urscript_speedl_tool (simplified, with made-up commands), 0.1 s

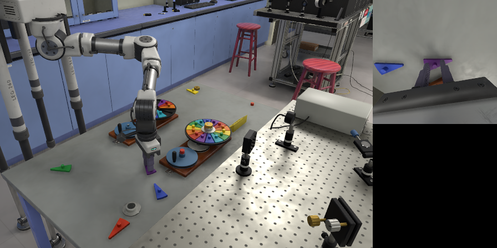R -120 671 817, 0 100 0, -49 0 87, 26. Base. Camera 693, 1 52 85, 100 -2 0

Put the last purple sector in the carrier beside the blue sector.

speedl(in_tool([0.000, 0.000, 0.000, 0.00, 0.00, 0.00]), a=5)
rq_move(236)
set_base([0.000, 0.000, 0.00])
